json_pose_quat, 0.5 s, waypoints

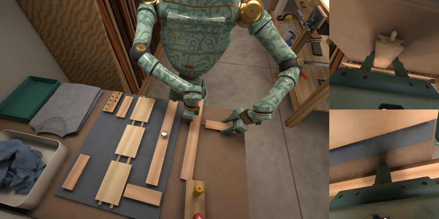R 468 51 816, 0 -1 -100, -100 1 0, 0. L 473 233 820, 0 -56 -83, 100 0 1, 50. Base. Camera 966 70 1569, -57 -17 -80, -24 97 -3
{"right": {"position": [0.468, 0.051, 0.816], "rotation": [0.003, 0.703, -0.712, 0.002], "gripper": 0.000}, "left": {"position": [0.473, 0.233, 0.820], "rotation": [0.210, 0.677, 0.674, -0.207], "gripper": 0.050}, "base": [0.000, 0.000, 0.000]}

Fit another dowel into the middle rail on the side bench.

{"right": {"position": [0.468, 0.056, 0.816]}, "left": {"position": [0.473, 0.221, 0.821], "gripper": 0.040}, "base": [0.000, 0.000, 0.001]}
